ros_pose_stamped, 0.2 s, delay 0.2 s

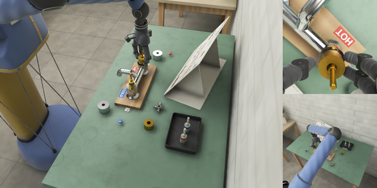R 760 3 113, 0 1 -100, -57 82 0, 47, tips 0 -35 177, 15 34 178, -15 34 178. Base. Camera 977 -978 894, -16 68 -72, 98 20 -3
pose: {position: {x: 0.7601, y: 0.0029, z: 0.1133}, orientation: {x: -0.299, y: 0.954, z: 0.003, w: 0.002}}
gripper: {position: 0.0469}
thumb: {thumb_x: 0.0000, thumb_y: -0.0353, thumb_z: 0.1765}
index: {index_x: 0.0152, index_y: 0.0340, index_z: 0.1781}
middle: {middle_x: -0.0152, middle_y: 0.0342, middle_z: 0.1779}
base: {forward: 0.0000, left: 0.0000, turn_left: 0.000}

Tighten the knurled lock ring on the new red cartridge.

pose: {position: {x: 0.7606, y: 0.0050, z: 0.1143}, orientation: {x: -0.650, y: 0.760, z: 0.002, w: 0.003}}
thumb: {thumb_x: 0.0000, thumb_y: -0.0350, thumb_z: 0.1764}
index: {index_x: 0.0152, index_y: 0.0336, index_z: 0.1780}
middle: {middle_x: -0.0152, middle_y: 0.0339, middle_z: 0.1779}
